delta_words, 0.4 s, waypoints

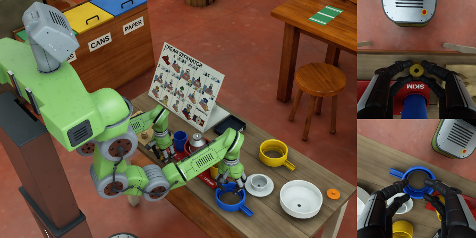R 108 1314 1028, 0 100 0, -91 0 42, 30, tips 19 -23 146, 18 23 147, -18 23 147, -18 -23 146. L -168 1413 1290, -1 100 0, -67 -1 75, 15, tips 18 16 145, 18 -15 145, -18 -15 145, -18 15 145. Base. Camera 2174, -5 68 74, 100 7 0

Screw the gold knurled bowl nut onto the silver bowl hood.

R right 0 close 1t500500500i500500500m500499499r500500500 L down 4 tipaway 0 open 10t500504501i500495502m500495502r500506502 B500500500
